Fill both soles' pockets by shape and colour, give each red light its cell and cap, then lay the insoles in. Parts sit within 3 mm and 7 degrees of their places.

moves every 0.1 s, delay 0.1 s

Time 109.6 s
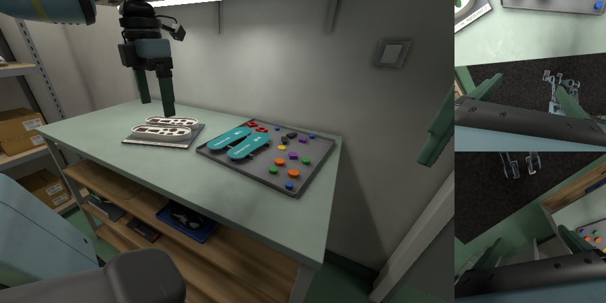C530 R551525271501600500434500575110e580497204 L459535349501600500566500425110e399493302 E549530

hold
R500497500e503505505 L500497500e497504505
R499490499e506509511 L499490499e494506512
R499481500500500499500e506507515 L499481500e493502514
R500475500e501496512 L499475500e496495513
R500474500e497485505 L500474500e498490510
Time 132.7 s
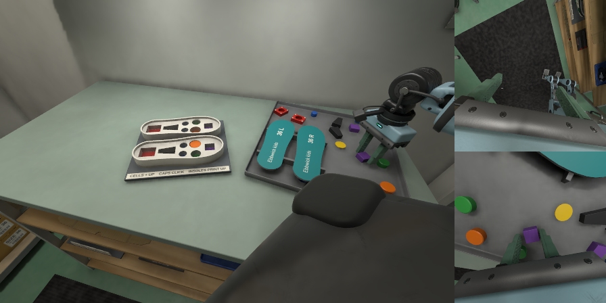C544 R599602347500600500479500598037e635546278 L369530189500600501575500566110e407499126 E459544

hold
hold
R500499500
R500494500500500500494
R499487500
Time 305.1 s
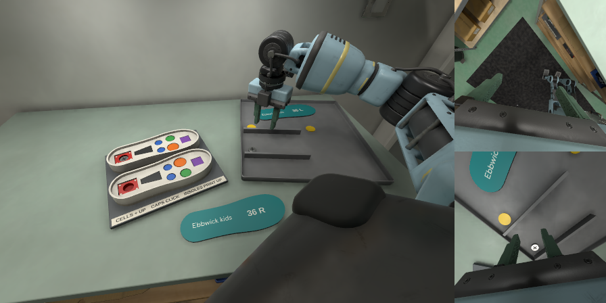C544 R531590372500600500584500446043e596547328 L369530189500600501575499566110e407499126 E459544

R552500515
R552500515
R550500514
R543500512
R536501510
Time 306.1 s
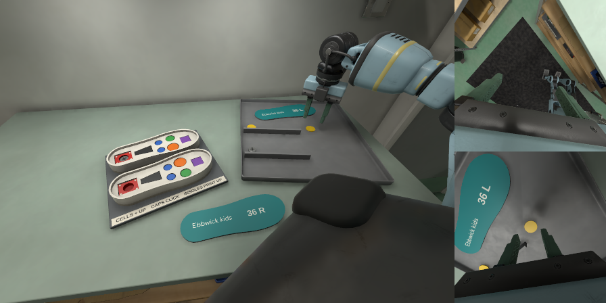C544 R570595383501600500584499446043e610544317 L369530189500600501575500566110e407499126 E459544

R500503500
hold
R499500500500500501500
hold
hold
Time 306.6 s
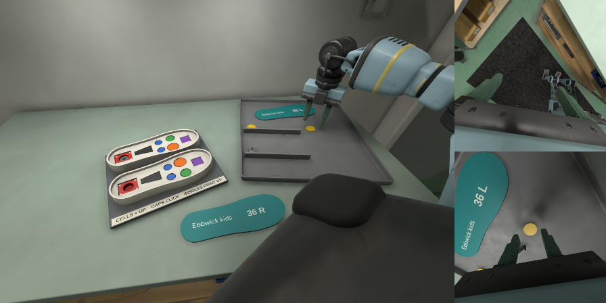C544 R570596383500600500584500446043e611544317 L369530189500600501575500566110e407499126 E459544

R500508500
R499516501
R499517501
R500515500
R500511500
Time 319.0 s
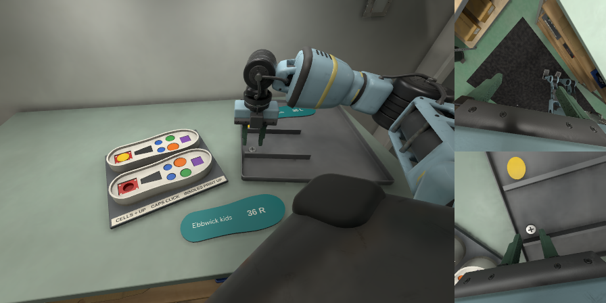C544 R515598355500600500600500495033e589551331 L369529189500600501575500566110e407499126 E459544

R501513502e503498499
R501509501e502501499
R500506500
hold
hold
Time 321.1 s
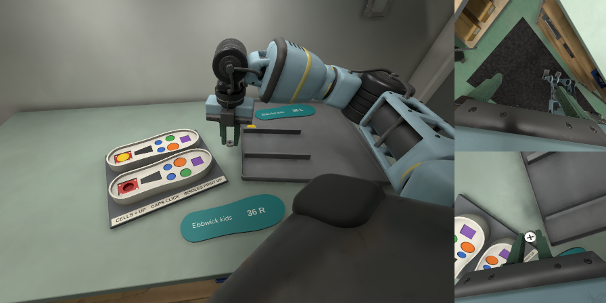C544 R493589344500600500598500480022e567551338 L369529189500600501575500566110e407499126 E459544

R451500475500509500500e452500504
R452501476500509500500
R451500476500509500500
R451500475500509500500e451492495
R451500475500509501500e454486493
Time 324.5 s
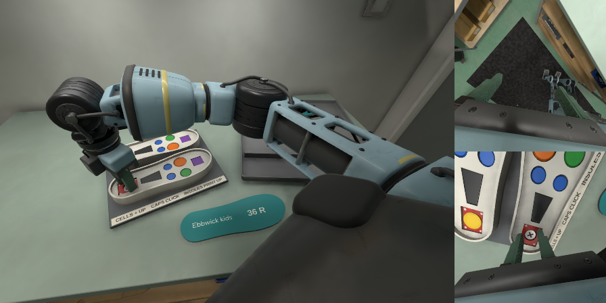C544 R437595315500600500584500445028e512549328 L369529189500600501575500566110e407499126 E459544

R504485503500499500500
R510486508500498500500
R519491516500497500500
R527497523500495500500
R535500530500493500500
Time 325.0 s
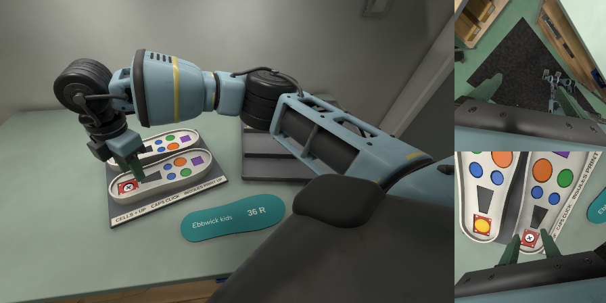C544 R444590322500600500586500449041e520547332 L369529189500600501575499566110e407499126 E459544

R540500534500492500500
R542500536499492500500
R543500536499493500500
R543500536500493500500
R543500536500492500500
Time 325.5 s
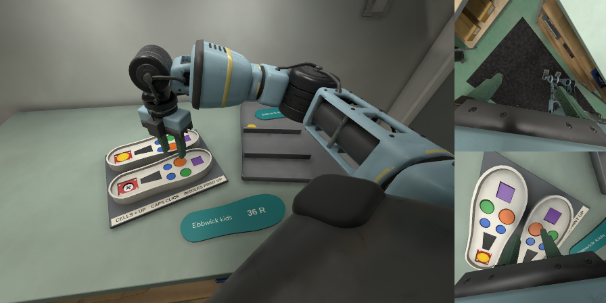C544 R466590341500600500593500462041e543548338 L369529189500600501575499566110e407499126 E459544

R543500536500492500500
R542500536500492500500e537496501
R542500536500492500500e535495499
R542500536500492500500
R543500537500492500500
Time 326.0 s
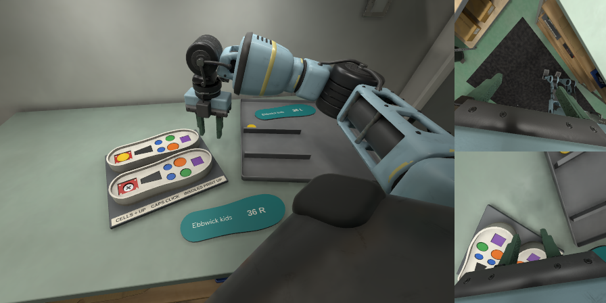C544 R489590361499600500597500477041e563547339 L369530189500600501575500566110e407499126 E459544

R542500537501492500500
R542500536501493500500
R540500534500493499500
R536500530500493499500
R529501525500494500500
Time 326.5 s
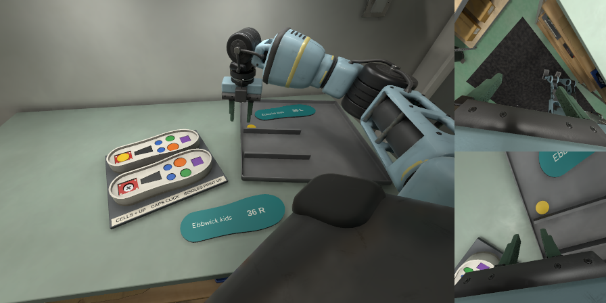C544 R510590379500600500600500490041e574547337 L369530189500600501575499566110e407499126 E459544

R522506519500496500500
R515511513501498500500
R508514507501499500500
R503513503
R501508500
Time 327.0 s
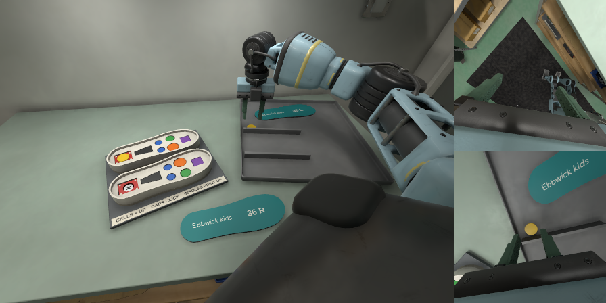C544 R518595386500600500600500495041e577548336 L369530189500600501575500566110e407499126 E459544

R500502500
hold
hold
hold
R499508499
R499515498
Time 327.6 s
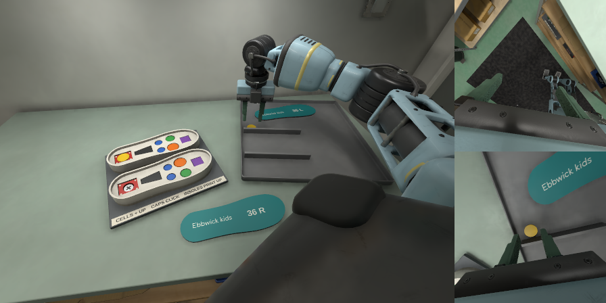C544 R517597385500600500600500495041e577549336 L369530189500600501575500566110e407499126 E459544

R500518498
R500515498
R500510499
R500506500
hold
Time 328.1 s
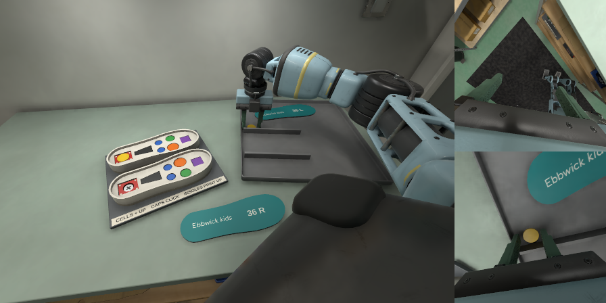C544 R517604385500600500600500494041e578551336 L369530189500600501575500566110e407499126 E459544

hold
R500500500500500500485
hold
hold
hold
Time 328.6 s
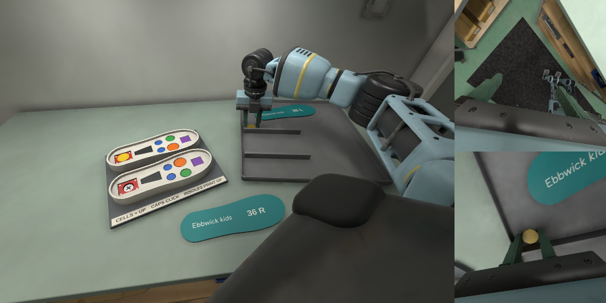C544 R517604385500600500600500494031e578551336 L369530189500600501575500566110e407499126 E459544

R500499500
R500494500500500500495
R499488499
R498480498e500489501
R496475496e499489501
R490474492500502500500
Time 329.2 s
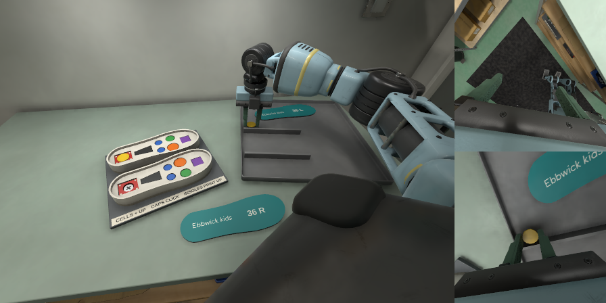C544 R517597384500600500600500494030e578548336 L369529189500600501575500566110e407499126 E459544

R482479485500503500500
R473486477500505500500
R466494472499506500500
R462498468499507499500
R460500466500507499500
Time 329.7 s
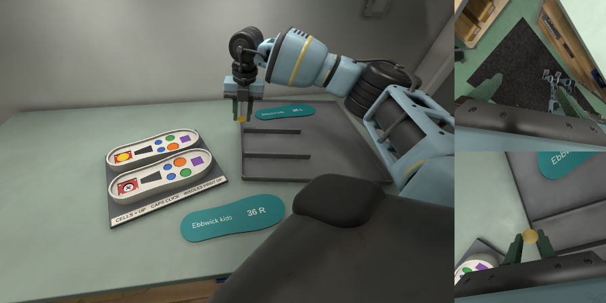C544 R504589373500600500599500486030e571547338 L369529189500600501575500566110e407499126 E459544

R460501466500508500500
R460501466500508500500e475500503
R460500466500507500500e471498503
R459500466500507500500
R460500466499508500500
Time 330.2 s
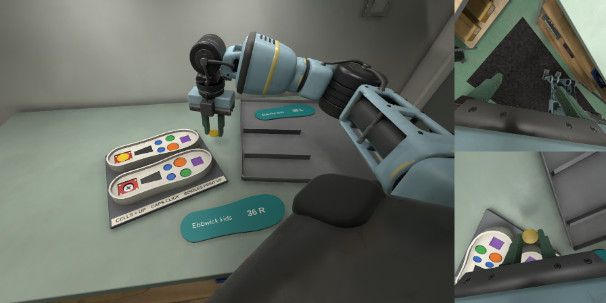C544 R482590355501600501596500473030e555547339 L369529189500600501575500566110e407499126 E459544

R460500466500507500500
R460500467500507500500
R460500466500507501500
R460500466500508501500
R460500467500508500500
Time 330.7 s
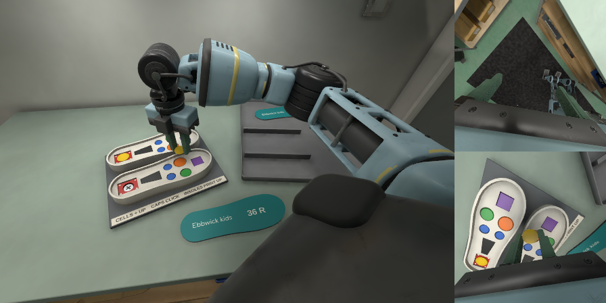C544 R461589336500600500591500460030e535548337 L369529189500600501575500566110e407499126 E459544

R460500467500507500500
R462500469500506500500
R468501473500506500500e468495487
R474500478500505500500e474495488
R480500483500504501500
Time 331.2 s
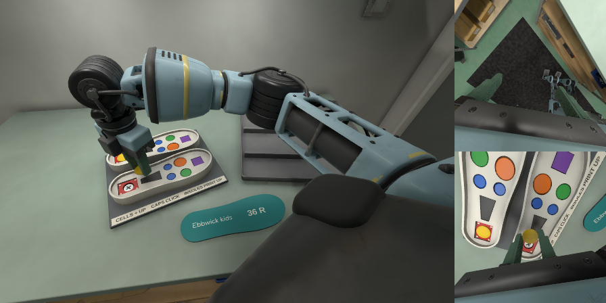C544 R442590320501600500586500448030e516547330 L369529189500600501575500566110e407499126 E459544

R486500488
R493503494500501500500
R497506498
R499510500
R500510500
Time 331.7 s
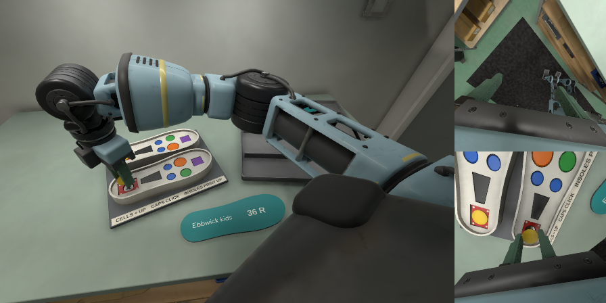C544 R436591315500600500584500446030e512548328 L369529189500600501575500566110e407499126 E459544

R501506500
hold
R500500500
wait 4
R500503500
R500506500
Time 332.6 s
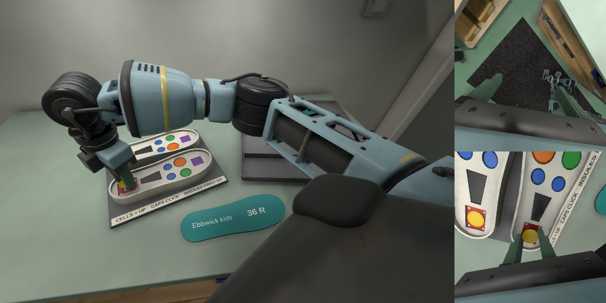C544 R436594315500600500584500446030e512549328 L369529189500600501575500566110e407499126 E459544

R500507500
R500504500
R500502500
R500501500500500500510
R500500500500500500506
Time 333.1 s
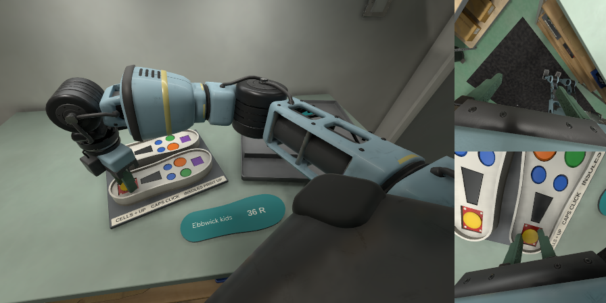C544 R436596315500600500584500446030e512550328 L369529189500600501575500566110e407499126 E459544

hold
hold
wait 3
R500498500
R500495500
hold
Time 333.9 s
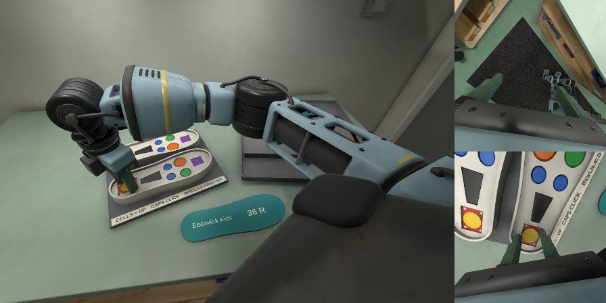C544 R436595315500600500584500446036e512549328 L369529189500600501575500566110e407499126 E459544

hold
R500500500500500500463
hold
hold
hold
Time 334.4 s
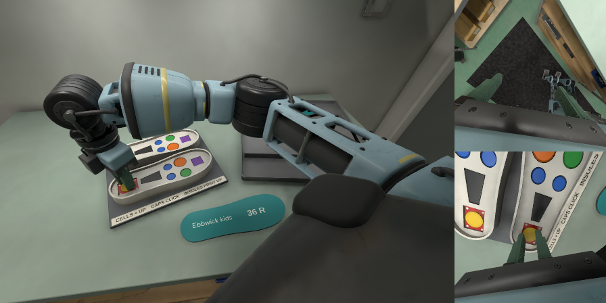C544 R436595315500600500584500446007e512549328 L369529189500600501575500566110e407499126 E459544

hold
hold
hold
R500503500
R500506500
R500508500
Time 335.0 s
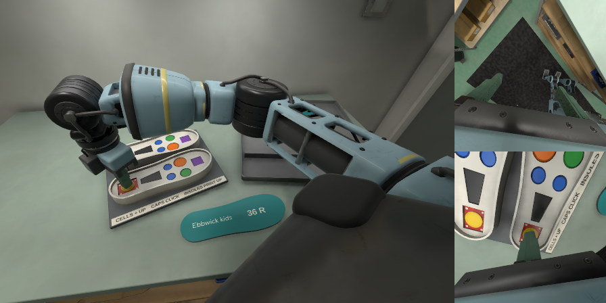C544 R436596315500600500584500446000e512550328 L369529189500600501575500566110e407499126 E459544

R500508500
R500511500
R500514500
R500516500
R500518501
R500519501
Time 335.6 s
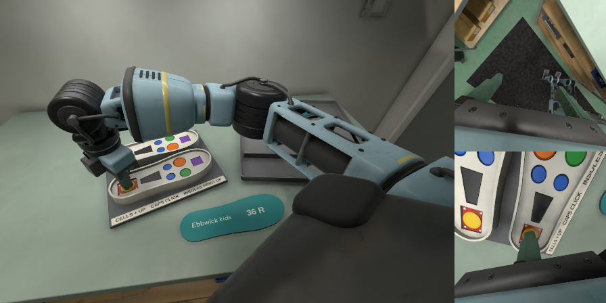C544 R436597315499600501584501446000e512550329 L369529189500600501575500566110e406499126 E459544

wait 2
R500508500
R500497500
R500491500
R501486501500500500540
R505484503500501500540
